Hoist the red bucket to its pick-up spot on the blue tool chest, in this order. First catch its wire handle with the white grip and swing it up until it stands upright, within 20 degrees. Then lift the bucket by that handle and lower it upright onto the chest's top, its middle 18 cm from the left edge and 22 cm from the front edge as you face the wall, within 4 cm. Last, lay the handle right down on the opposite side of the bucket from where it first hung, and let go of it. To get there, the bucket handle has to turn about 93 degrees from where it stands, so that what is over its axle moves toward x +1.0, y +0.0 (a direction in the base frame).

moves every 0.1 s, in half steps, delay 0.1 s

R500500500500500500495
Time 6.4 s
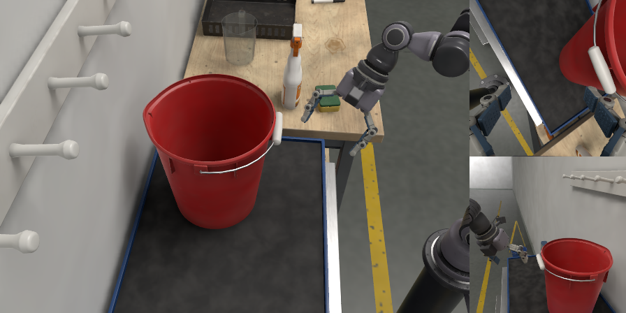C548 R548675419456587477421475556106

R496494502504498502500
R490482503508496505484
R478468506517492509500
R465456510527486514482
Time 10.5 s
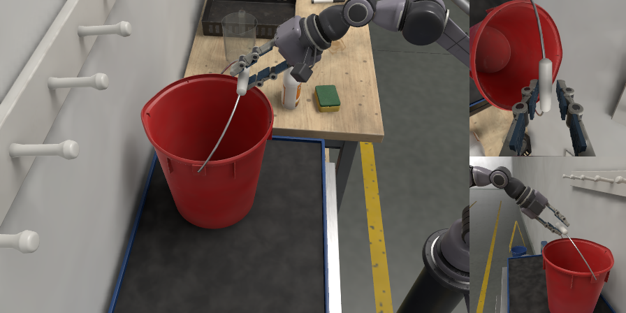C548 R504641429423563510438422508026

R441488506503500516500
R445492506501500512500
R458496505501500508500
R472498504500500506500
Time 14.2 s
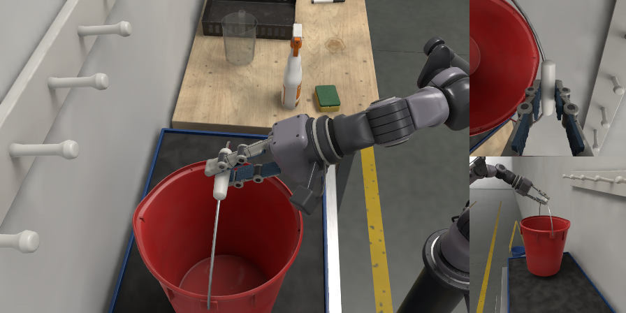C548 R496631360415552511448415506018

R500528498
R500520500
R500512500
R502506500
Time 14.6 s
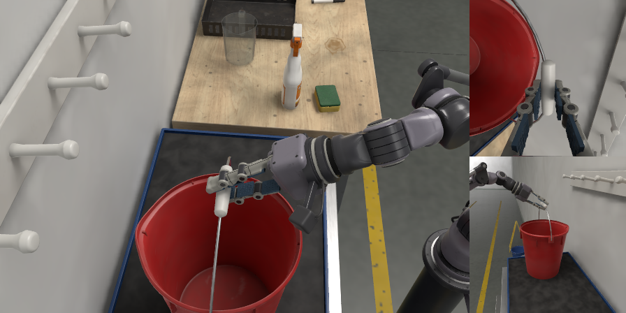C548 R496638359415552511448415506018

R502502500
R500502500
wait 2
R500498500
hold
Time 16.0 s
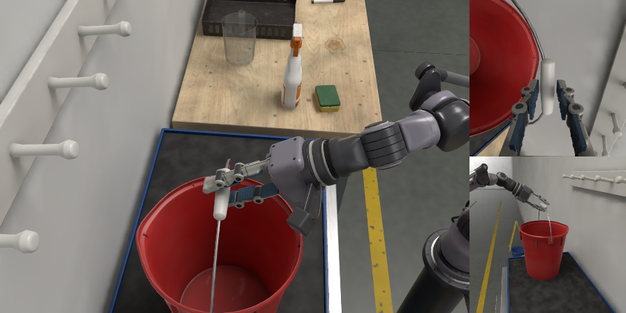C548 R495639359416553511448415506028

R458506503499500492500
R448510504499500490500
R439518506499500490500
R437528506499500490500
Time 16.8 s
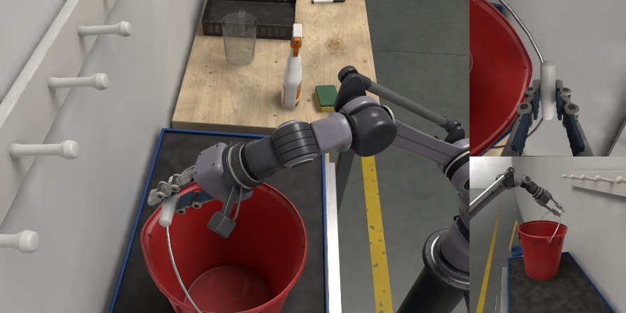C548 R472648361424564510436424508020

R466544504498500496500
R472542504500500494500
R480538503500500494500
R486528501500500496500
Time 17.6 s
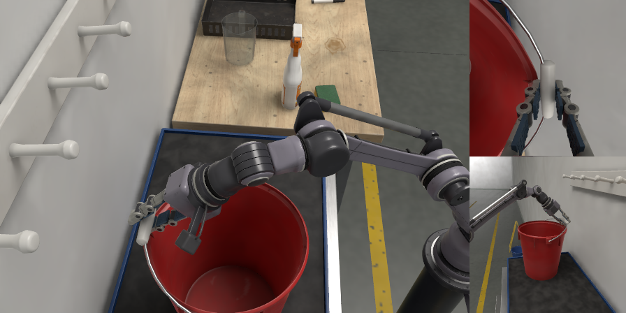C548 R463661362429569509431428509020

R500500500
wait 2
R504494500500500500505
R508490499
R512496497
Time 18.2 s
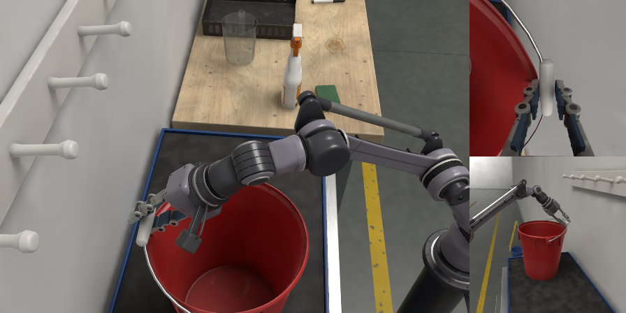C548 R464661362429569509431428509025

R512504497
R514506499
R516500499500500500515
R518480497
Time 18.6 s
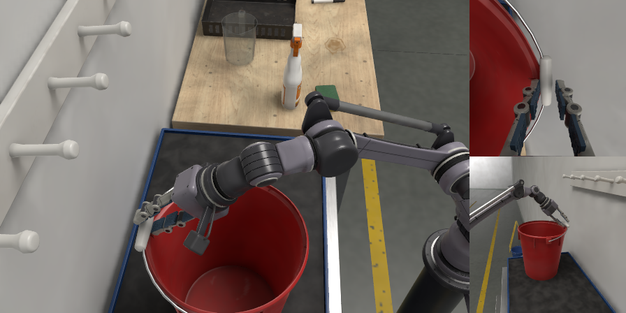C548 R467661362428569509431428509028

R522458496500500498534
R532452496
R542458495
R546458495
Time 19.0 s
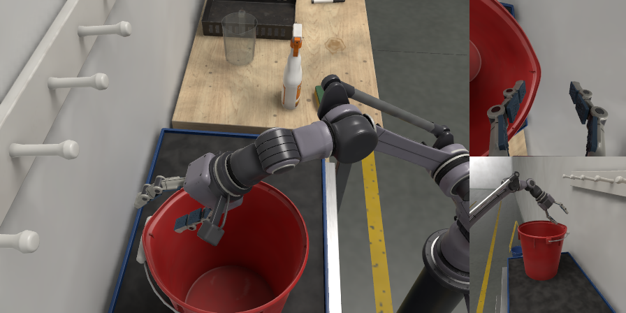C548 R473653361429570509431429509070

R546458495500500502530
R549460493
R553462492
R557462494
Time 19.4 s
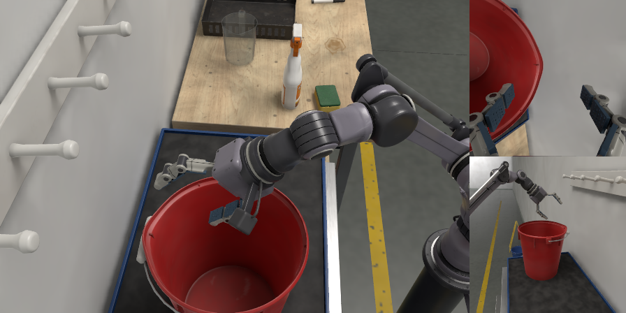C548 R483644359429569509431428509100

R555464494500500500506
R551468493
R544474495
R526486498
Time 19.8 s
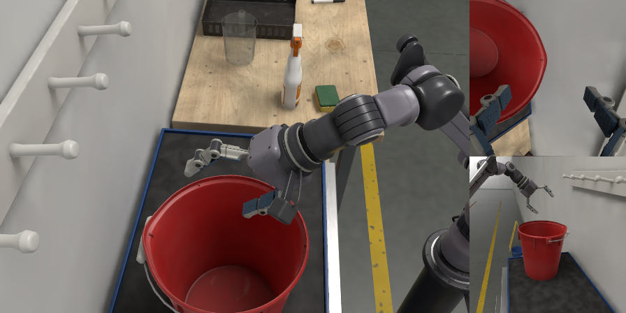C548 R495637358429569509431428509106

R508496499
hold
hold
hold
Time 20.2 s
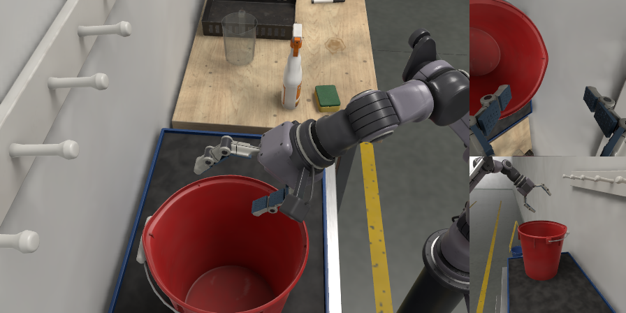C548 R497636358429569509431428509106

hold
hold
hold
hold
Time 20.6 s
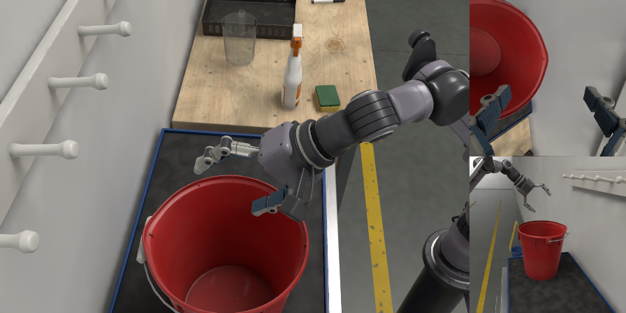C548 R497636358429569509431428509106

hold
hold
hold
hold
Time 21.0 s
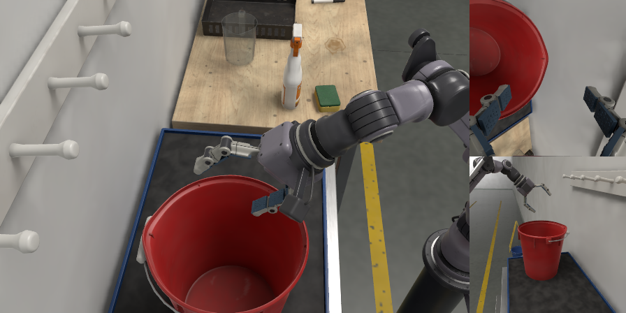C548 R497636358429569509431428509106

done
